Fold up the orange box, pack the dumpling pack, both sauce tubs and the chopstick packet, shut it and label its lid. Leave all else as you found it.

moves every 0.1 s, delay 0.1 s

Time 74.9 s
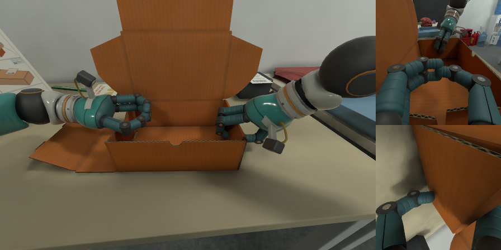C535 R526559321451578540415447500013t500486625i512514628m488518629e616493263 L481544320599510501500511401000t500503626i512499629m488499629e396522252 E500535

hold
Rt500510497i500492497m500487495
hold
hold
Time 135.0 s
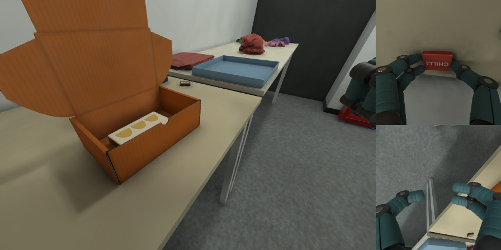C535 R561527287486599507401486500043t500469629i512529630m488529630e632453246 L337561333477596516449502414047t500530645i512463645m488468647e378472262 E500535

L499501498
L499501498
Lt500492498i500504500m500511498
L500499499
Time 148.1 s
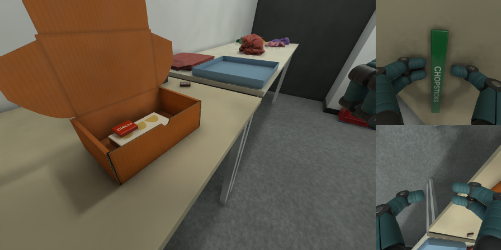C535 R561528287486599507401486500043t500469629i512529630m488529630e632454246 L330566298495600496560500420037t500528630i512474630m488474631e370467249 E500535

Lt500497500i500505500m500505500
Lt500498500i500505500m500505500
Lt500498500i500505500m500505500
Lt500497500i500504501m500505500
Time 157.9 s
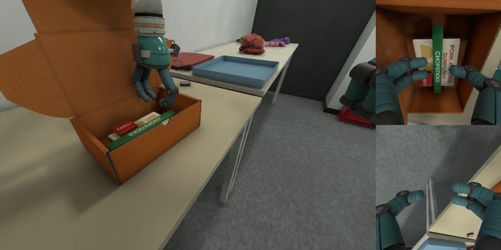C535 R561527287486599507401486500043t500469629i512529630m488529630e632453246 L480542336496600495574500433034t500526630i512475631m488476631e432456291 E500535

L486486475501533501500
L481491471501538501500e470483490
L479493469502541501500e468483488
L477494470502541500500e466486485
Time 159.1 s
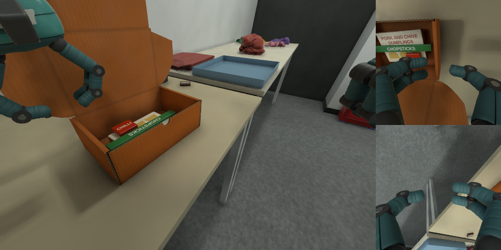C535 R561527287486599507401486500043t500469629i512529630m488529630e632453246 L452529301503599512425510435034t500526630i512475631m488476631e388440267 E500535

L475496473501540498500
L479496477500535498500
L485497483500527499500
L492499491500515500500
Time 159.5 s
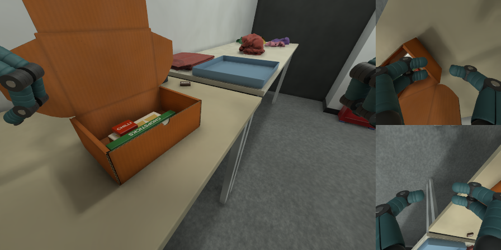C535 R561527287486599507401486500043t500469629i512529630m488529630e632453246 L442527289513599509402514487034t500526630i512475631m488476631e375441250 E500535

hold
L500500500
hold
hold
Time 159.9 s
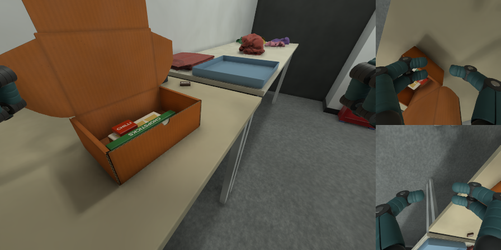C535 R561527287486599507401486500043t500469629i512529630m488529630e632453246 L440527287514599507401514500034t500526630i512475631m488476631e373441247 E500535

hold
hold
L500500501
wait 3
B501498503
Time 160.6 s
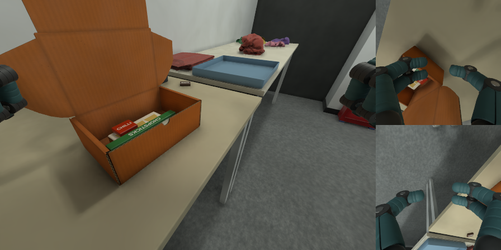C535 R561527287486599507401486500043t500469629i512529630m488529630e632453246 L440527287514599507401514500034t500526630i512475631m488476631e373441247 E500535

B503494510
B507488520
B511481531
B514476541
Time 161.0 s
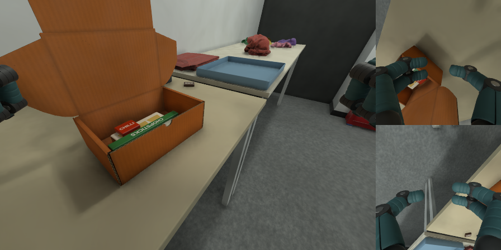C535 R561527287486599507401486500043t500469629i512529630m488529630e632453244 L440527287514599507401514500034t500526630i512475631m488476631e373441248 E500535

B517472548
B519469553
B520467556
B520467558
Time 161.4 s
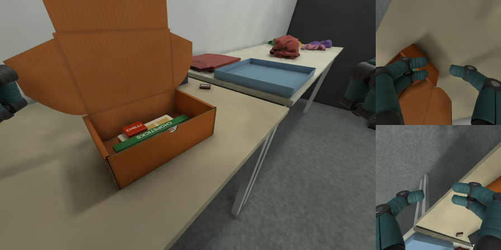C535 R561527287486599507401486500043t500469629i512529630m488529630e631453243 L440527287514599507401514500034t500526630i512475631m488476631e372441249 E500535

B520467557
B519469554
B517472549
B514476541
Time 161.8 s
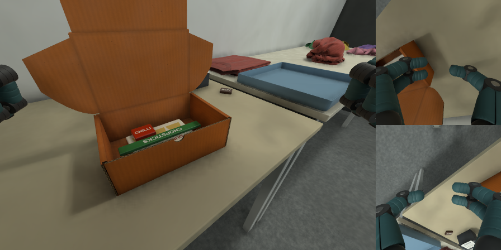C535 R561527287486599507401486500043t500469629i512529630m488529630e631453243 L440527287513599507401514500034t500526630i512475631m488476631e372441248 E500535

B511481532
B508487523
B504493513
B501497506
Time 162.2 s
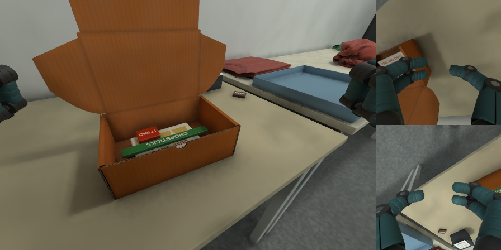C535 R561527287486599507401486500043t500469629i512529630m488529630e631453245 L440527287513599507401513500034t500526630i512475631m488476631e372441247 E500535

B500495507
B500489516
B501482526
B501477534
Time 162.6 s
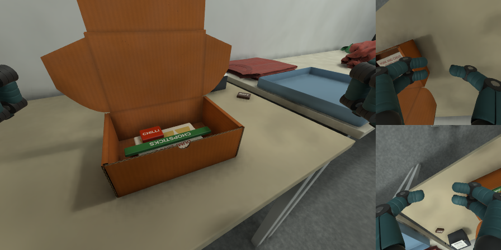C535 R561527287487599507401486500043t500469629i512529630m488529630e632453245 L440527287514599507401514500034t500526630i512475631m488476631e373441248 E500535

B502473540
B502469545
B503466549
B503465552
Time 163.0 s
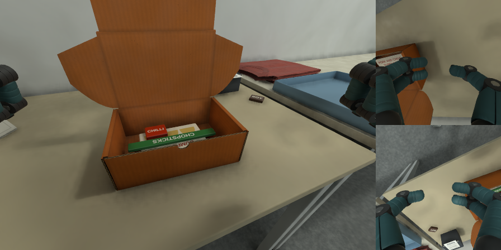C535 R561527287486599507401486500043t500469629i512529630m488529630e631453244 L440527287514599507401514500034t500526630i512475631m488476631e372441249 E500535

B503465553
B503465552
B503467549
B502470546
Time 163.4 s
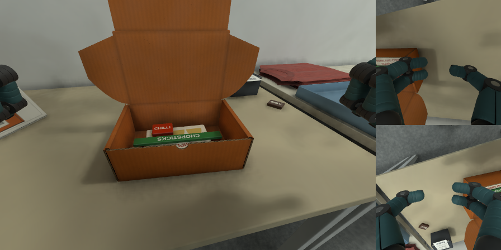C535 R561527287486599507401486500043t500469629i512529630m488529630e631453244 L440527287514599507401514500034t500526630i512475631m488476631e372441249 E500535

B502473541
B501477534
B501482526
B501488518
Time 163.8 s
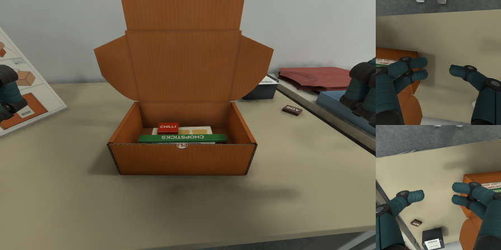C535 R561527287486599507401486500043t500469629i512529630m488529630e631453245 L440527287513599507401513500034t500526630i512475631m488476631e372441248 E500535

B500494509
hold
hold
hold
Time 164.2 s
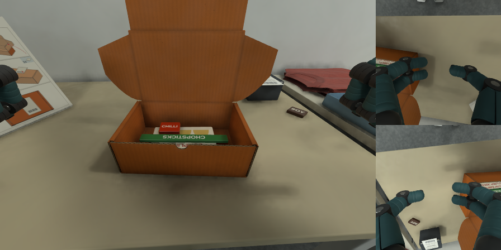C535 R561527287486599507401486500043t500469629i512529630m488529630e632453246 L440527287513599507401514500034t500526630i512475631m488476631e373441247 E500535

hold
hold
Rt500496502i500505503m500505503
Rt500479509i500523511m500523511
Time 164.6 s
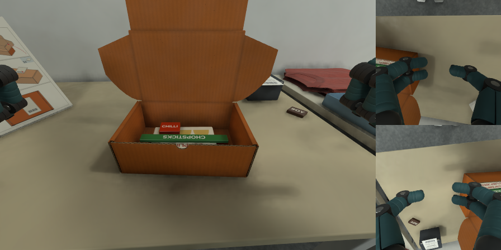C535 R561527287486599507401486500043t500469629i512529630m488529630e632453246 L440527287513599507401514500034t500526630i512475631m488476631e373441247 E500535

Rt500454508i500550509m500550509
Rt500440497i500560499m500559499
Rt500451490i500550490m500550490
Rm500528489
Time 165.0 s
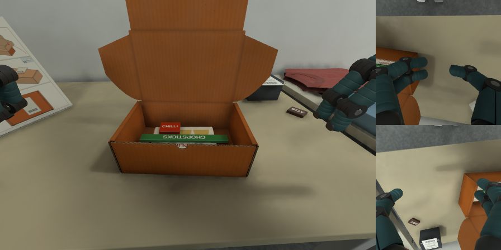C535 R561527287486599507401486500126t500419637i512581640m488581639e632453246 L440527287513599507401514500034t500526630i512475631m488476631e373441247 E500535

Rt500486492i500514492m500514492
hold
Rt500498499i500501498m500501499
R504502509500503499500t500509508i500490506m500489506
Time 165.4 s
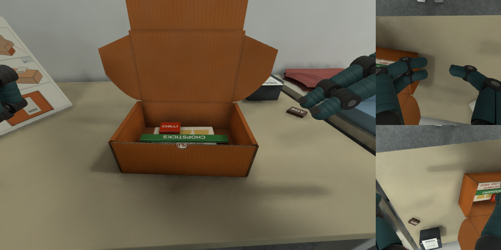C535 R561527287486599507401486500126t500399626i512602629m488601630e632453246 L440527287514599507401514500034t500526630i512475631m488476631e373441247 E500535

R511506524501509499500t500512510i500487508m500487508
R518511541501515498500t500513510i500487508m500488508
R524514554501520497500t500514510i500489507m500489508
R526515560501522496500t500513509i500488508m500487508
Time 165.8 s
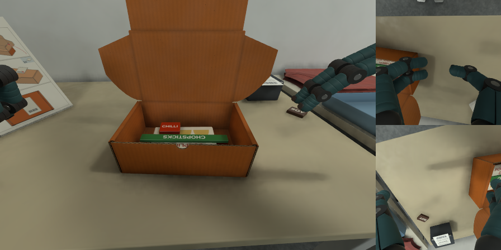C535 R567531300490599509402489516126t500410636i512589637m488589637e631455249 L440527287513599507401514500034t500526630i512475631m488476631e373441247 E500535

R527516561501522496500t500512508i500488508m500487508
R526515562501523496500t500512505i500489507m500487506e480513529
R526514563501523495500t500511502i500488504m500489503e475512532
R524513560501522495500t500508501i500487502m500489502e471514533
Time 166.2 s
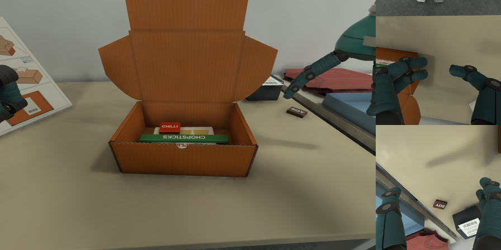C535 R579537326499599512412494548126t500426645i512576646m488574646e624462260 L440527287513599507401513500034t500526630i512475631m488476631e373441247 E500535

R522513556500521496500i500489500m500487500e468516533
R519512552500519497500i500489500m500488500e464516532
R516516545500516497500t500503500i500489500m500489500e462517529
R512518536501512497500t500509500i500488500m500489500
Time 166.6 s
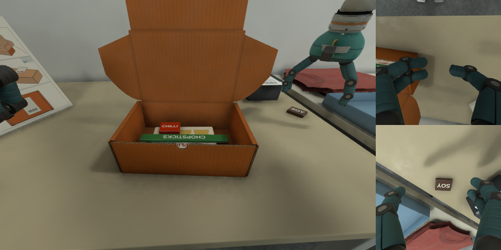C535 R589543350507599509430499572112t500431646i512562647m488559647e610469275 L440527287513599507401513500034t500526630i512475631m488476631e373441247 E500535

R507521521501507498500t500510500i500489500m500489500
R503518509501503499500t500510500i500489500m500489500
R501511502t500508499i500489500m500491500
Rt500508499i500495500m500495500
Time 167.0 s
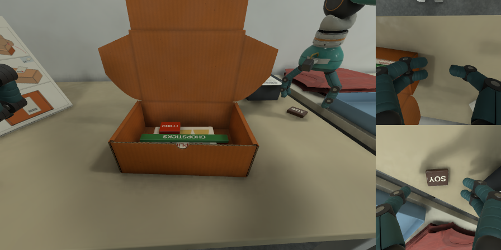C535 R592551358510599509437500578088t500443646i512548647m488547647e598475282 L440527287513599507401514500034t500526630i512475631m488476631e373441247 E500535

Rt500509500i500495500m500496500
Rt500510500m500498500
Rt500501500m500497500
Rt500508500i500490499m500491499
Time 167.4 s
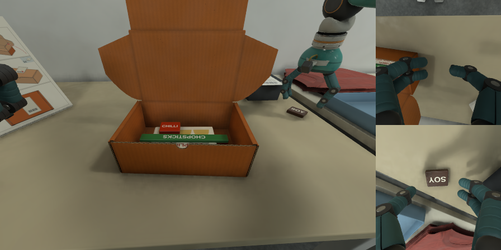C535 R592551358511599509437500578072t500453646i512543647m488542647e598476282 L440527287514599507401514500034t500526630i512475631m488476631e373441247 E500535

R499499500t500503500i500499500m500500499
Rt500504500i500501500m500502500
hold
hold
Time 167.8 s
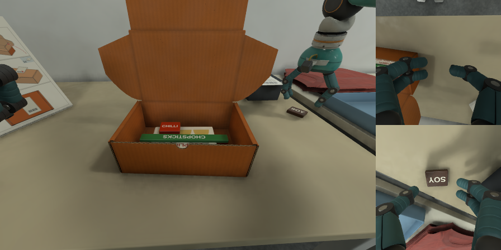C535 R592551358511599509437500578067t500456646i512540647m488541646e598476282 L440527287514599507401514500034t500526630i512475631m488476631e373441247 E500535

hold
R501506500500501500500
R502513500
R501518500500501500500
R501519500500501500500
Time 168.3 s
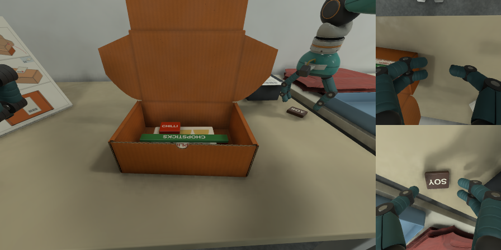C535 R592555358511599509438500579068t500456646i512541647m488542647e598477282 L440527287514599507401514500034t500526630i512475631m488476631e373441247 E500535

R501517500
R501513500
R500507500
hold
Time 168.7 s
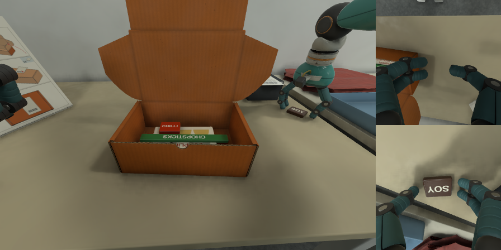C535 R592561358511599509439499579068t500456646i512541646m488542647e595481282 L440527287513599507401514500034t500526630i512475631m488476631e373441247 E500535

Ri500501500
hold
Rt500504500i500496500m500496500
Rt500505500i500495501m500495500
R500500500
Rt500505500i500495500m500495500
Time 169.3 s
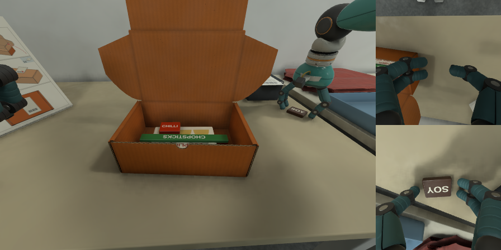C535 R592561358510599509439499579063t500459646i512540646m488540647e595482282 L440527287514599507401514500034t500526630i512475631m488476631e373441247 E500535

Rt500505500i500495500m500495500
Rt500505500i500495500m500495500
Rt500505500i500495500m500495500
Rt500505500i500495500m500495500
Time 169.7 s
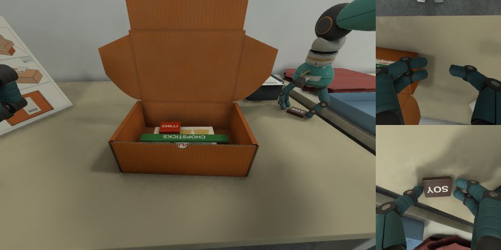C535 R592561358510599509439499579054t500464646i512537647m488534647e595482282 L440527287514599507401514500034t500526630i512475631m488476631e373441247 E500535

Rt500506500i500495500m500495500
Rt500501500i500495500m500499500
R500500500i500495500
Ri500495500
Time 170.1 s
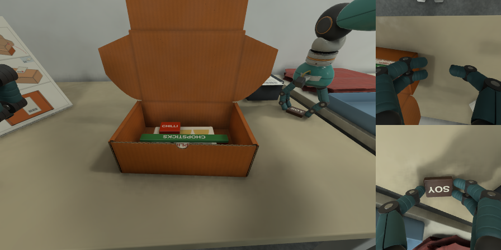C535 R592561358511599509439499579047t500468646i512534647m488532647e595482282 L440527287514599507401514500034t500526630i512475631m488476631e373441247 E500535

R500499500i500495500
Rt500503499i500499499m500498499
Rt500507498i500497499m500495499
Rt500511498i500495499m500493499
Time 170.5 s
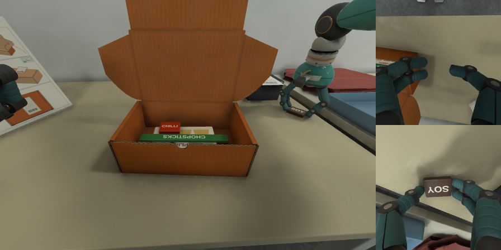C535 R592561358511599509439500579047t500467646i512531647m488532647e595481282 L440527287514599507401514500034t500526630i512475631m488476631e373441247 E500535

Rt500510498i500493499m500493499
hold
Ri500492499m500492499
Ri500493499
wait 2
R500497499
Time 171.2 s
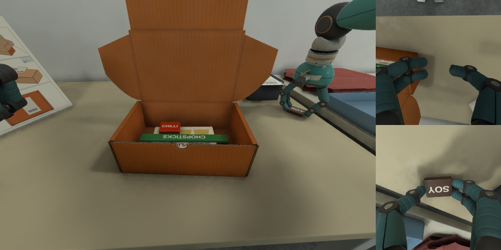C535 R592561358511599509439500579044t500469645i512531647m488531647e595481282 L440527287514599507401514500034t500526630i512475631m488476631e373441247 E500535

R500492497
R500484494
R498478489500499500500
R492476479500495500500e527478487
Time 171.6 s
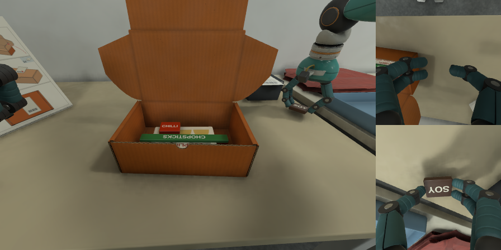C535 R592556356511599509438500579044t500469645i512531647m488531647e598479281 L440527287514599507401514500034t500526630i512475631m488476631e373441247 E500535

R486477468500491500500
R477480459499486500500
R470483454499482500500
R464483454500481500500
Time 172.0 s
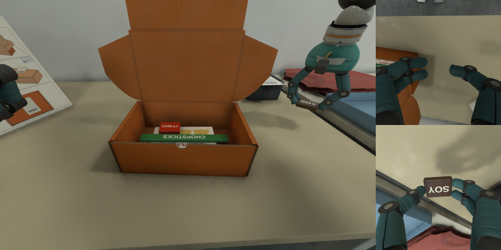C535 R584546341510599511426500568044t500469645i512531647m488531647e611470274 L440527287514599507401514500034t500526630i512475631m488476631e373441247 E500535

R460482456499481500500
R456482461499482500500e503487497
R453483466499483501500e495488504
R449484470499484501500
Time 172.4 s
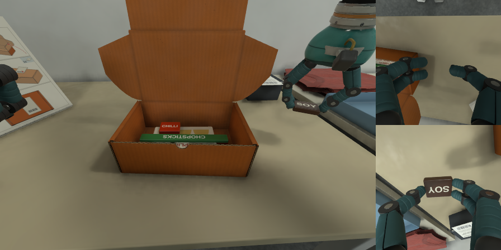C535 R566539323507599513411500545044t500469645i512531647m488531647e617464269 L440527287514599507401514500034t500526630i512475631m488476631e373441247 E500535

R445485474499485500500
R443488479499486500500
R442491483500487500500
R440494486500488500500
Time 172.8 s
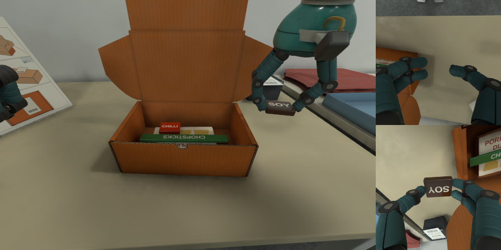C535 R542533313504599514403500524044t500469645i512531647m488531647e609462275 L440527287513599507401513500034t500526630i512475631m488476631e373441247 E500535

R440498489499489501500e456502525
R444503491499491501500
R452510493500492500500
R466519495500494500500
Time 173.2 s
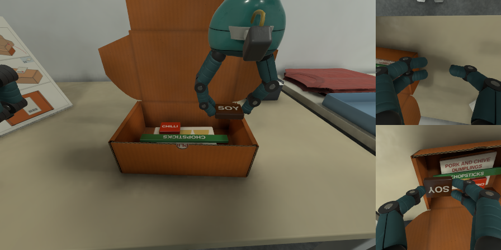C535 R517533308501599513400500509044t500469645i512531647m488531647e591463286 L440527287513599507401513500034t500526630i512475631m488476631e373441247 E500535

R479526498500496501500
R490530499
R498531499
R500527500
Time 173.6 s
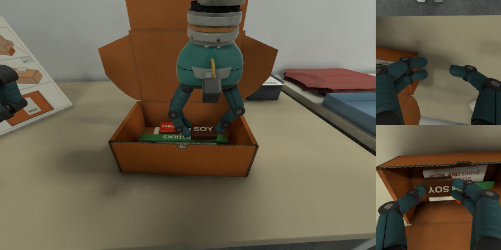C535 R509544308500599513400500504044t500469645i512531647m488531647e581471289 L440527287513599507401513500034t500526630i512475631m488476631e373441247 E500535

R500522500
R500515500
R500508500501500500500
R501504500
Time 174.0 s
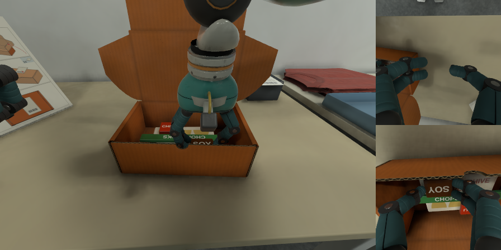C535 R509553308500599514400500504044t500469645i512531647m488531647e580477289 L440527287513599507401514500034t500526630i512475631m488476631e373441247 E500535

hold
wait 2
R500501500
R500503500
hold
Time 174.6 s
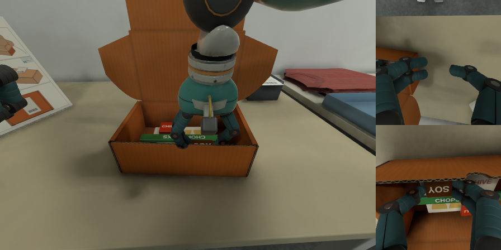C535 R510554308500599514400500504044t500469645i512531647m488531647e580477288 L440527287514599507401514500034t500526630i512475631m488476631e373441247 E500535

hold
E500499
E500486
E500466
E500454
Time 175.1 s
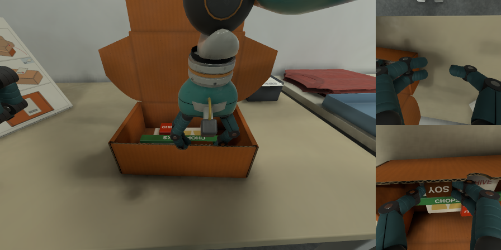C534 R509554308500599514400499504044t500469645i512531646m488531647e580478288 L440527287514599507401514500034t500526630i512475631m488476631e373441247 E500534

E500460
hold
hold
hold
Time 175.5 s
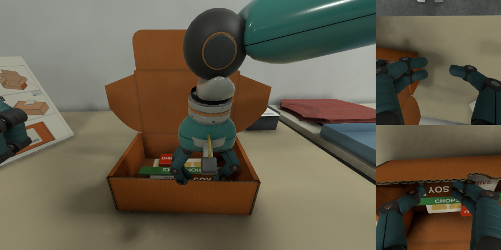C525 R509558307500599514400499504044t500469645i512531646m488531647e580482288 L440531286513599507401514500034t500526630i512475631m488476631e373445246 E500525

hold
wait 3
Lt500505503i500495503m500495503
Lt500526510i500474511m500474511
Lt500551508i500445509m500444509
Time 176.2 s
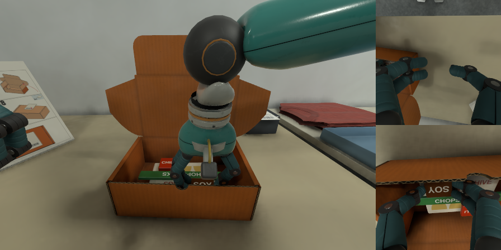C524 R509558307500599514400499504044t500469645i512531646m488531647e580482288 L440531286513599507401514500035t500527630i512475632m488475631e373445246 E500524

Lt500567494i500434497m500433497
Lt500554486i500445486m500445486
Lm500470486
Lm500488492
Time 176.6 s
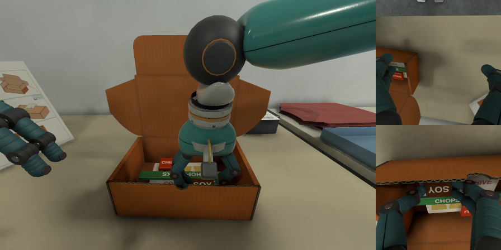C524 R509558307500599514400499504044t500469645i512531646m488531647e580482288 L440531286514599507401514500126t500591633i512410637m488410637e373445246 E500524

Li500496497
Rt500507499i500494499m500493498 Lt500499501i500502501m500501500
Rt500503499i500497499m500497499 L501495508501506501500t500490509i500512507m500511506
R500501500t500499500i500501500m500501500 L503487519503516502500t500488510i500513508m500513508
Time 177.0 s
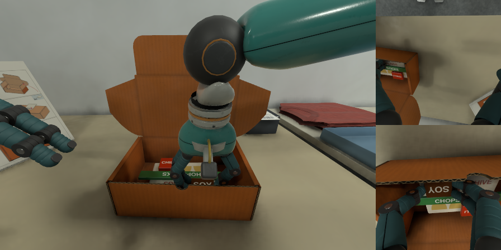C524 R509558307500599514400499504044t500469645i512531646m488531647e580482288 L440531286514599507401514500126t500602626i512399629m488398629e373445246 E500524

Rt500499500i500502500m500502500 L506478532505526503500t500488510i500513509m500513509
R500500500t500498500i500504500m500503500 L507472542507533503500t500488509i500511508m500512508
R500495500t500497500i500505500m500504500 L508469547508537503500t500489508i500512508m500513508
R500487500t500490499i500511500m500509500 L508469547508539502500t500488508i500513508m500513508e515493518
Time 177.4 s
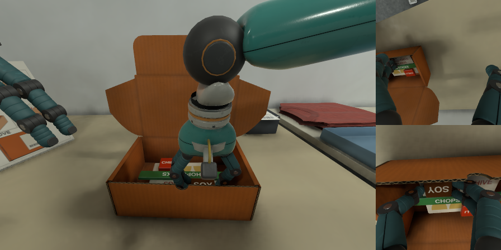C524 R509558307500599514400500504048t500467646i512532646m488532647e580482288 L442523299512599509407508535126t500588637i512413639m488413639e377443252 E500524

R501474499t500491500i500508501 L510472547508540500500t500488506i500513505m500511506e517495520
R503462498500498500500t500494500e505474501 L512478547507541499500t500489503i500513503m500511503e519501524
R513456500500492500500 L516487547505543498500t500491501i500512501m500511501e523508530
R527453504501485500500m500501500 L519493547504545497500t500495500i500512500m500513500e529513535
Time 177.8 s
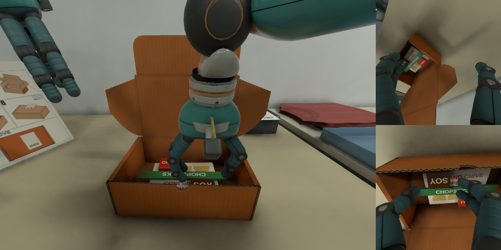C524 R510548306500599514400500503065t500458645i512541647m488540647e582475288 L447511319518598511443502582126t500574645i512429646m488427646e384442261 E500524

R543455506501477500500 L519498541503540497500i500512500m500512500e530515533
R555457509502470500500 L516499532503532498500t500496500i500512500m500512500e527513526
R560458511502466500500 L509498519502519499500t500490500i500512500m500513500
R562458511502464501500 L503499507t500489500i500512500m500513500
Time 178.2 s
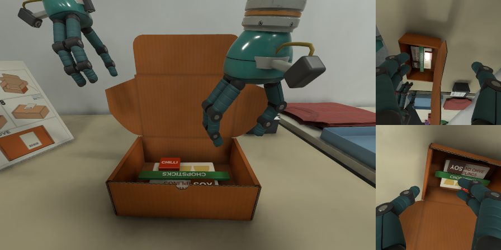C524 R527528309495599516404500471066t500458646i512542647m488541647e601462280 L455508336525597501497500600109t500568645i512443647m488442646e397447274 E500524

R552463515502463501500 L500500501501501500500t500490500i500512500m500513500
R538470522502461501500 Lt500491500i500505500m500505500
R518480534502457502500 Lt500491500i500505500m500505500
R499489543502454502500 Lt500490500m500503500
